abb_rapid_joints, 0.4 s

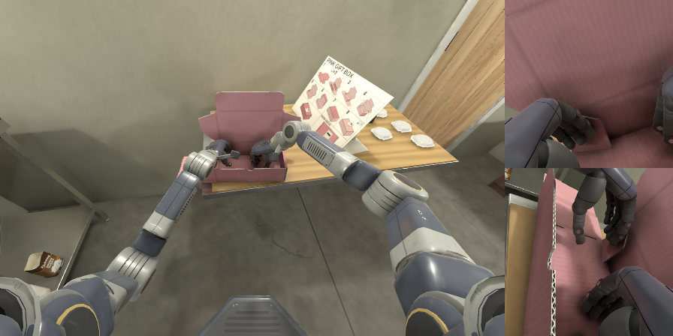R joints 18 68 -76 51 85 -55 -37, 626 -34 790, 0 0 -100, 49 87 0, 25, tips 15 27 125, 21 67 125, 4 67 125, -13 67 122, -27 69 109. L joints 24 33 -48 82 7 -47 41, 649 95 817, 35 -29 -89, -94 -13 -33, 44, tips 15 -16 125, 21 -75 125, 3 -76 125, -12 -77 121, -27 -79 109. Torso joints 508. Base. Head 0 49. Camera 109 0 1366, 66 0 -75, 0 -100 0
T_ROB_R: MoveAbsJ [17.6,67.6,-76.3,51.1,85.1,-54.6,-36.8], vmax, fine, tool0;
T_ROB_R: g_MoveTo 25.4;
T_ROB_R: Set_thumb [15.2,26.7,124.8];
T_ROB_R: Set_index [20.8,67.1,125.4];
T_ROB_R: Set_middle [4.0,67.2,125.4];
T_ROB_R: Set_ring [-12.6,67.2,121.9];
T_ROB_R: Set_little [-27.2,69.5,109.4];
T_ROB_L: MoveAbsJ [23.5,33.3,-47.7,81.6,7.0,-47.4,41.4], vmax, fine, tool0;
T_ROB_L: g_MoveTo 44.2;
T_ROB_L: Set_thumb [14.6,-16.3,124.5];
T_ROB_L: Set_index [21.2,-74.9,125.5];
T_ROB_L: Set_middle [3.3,-76.1,125.3];
T_ROB_L: Set_ring [-12.5,-76.9,121.3];
T_ROB_L: Set_little [-27.2,-79.1,109.4];
Set_torso [507.6];
Set_base [0.0,0.0,0.0];
Set_head [0.0,48.8];

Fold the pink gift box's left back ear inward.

T_ROB_R: MoveAbsJ [17.6,66.6,-76.4,50.4,85.2,-53.7,-38.0], vmax, fine, tool0;
T_ROB_R: g_MoveTo 23.0;
T_ROB_R: Set_thumb [14.3,28.7,123.8];
T_ROB_R: Set_index [20.8,66.1,125.4];
T_ROB_R: Set_middle [4.1,67.3,125.4];
T_ROB_R: Set_little [-27.2,69.3,109.4];
T_ROB_L: MoveAbsJ [22.7,33.6,-47.5,80.6,5.7,-46.4,42.3], vmax, fine, tool0;
T_ROB_L: g_MoveTo 45.5;
T_ROB_L: Set_thumb [14.7,-16.3,124.5];
T_ROB_L: Set_index [21.2,-76.9,125.5];
T_ROB_L: Set_middle [3.6,-77.0,125.5];
T_ROB_L: Set_ring [-12.4,-77.0,121.3];
T_ROB_L: Set_little [-27.2,-79.3,109.4];
